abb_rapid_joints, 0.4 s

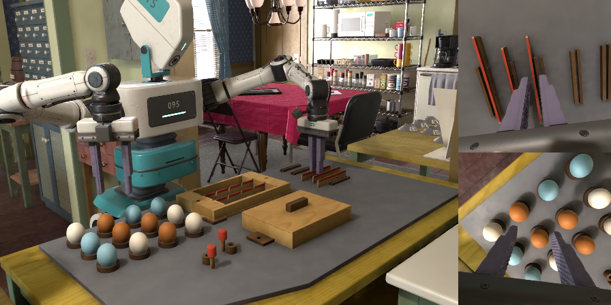R joints 142 70 -125 101 -71 101 -103, 403 -407 138, 0 0 -100, 76 65 0, 55. L joints 116 41 -120 84 111 -80 120, 526 271 39, 0 0 -100, -99 12 0, 16. Torso joints 282. Base. Camera 1308 -964 494, -66 70 -26, 73 68 -3
T_ROB_R: MoveAbsJ [142.3,69.6,-125.4,100.7,-71.0,101.2,-102.6], vmax, fine, tool0;
T_ROB_R: g_MoveTo 55.3;
T_ROB_L: MoveAbsJ [116.3,40.8,-120.3,84.1,110.8,-80.4,119.7], vmax, fine, tool0;
T_ROB_L: g_MoveTo 16.1;
Set_torso [282.2];
Set_base [0.0,0.0,0.0];

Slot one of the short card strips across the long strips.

T_ROB_L: MoveAbsJ [116.2,40.8,-120.2,84.0,110.9,-80.3,119.7], vmax, fine, tool0;
T_ROB_L: g_MoveTo 3.6;
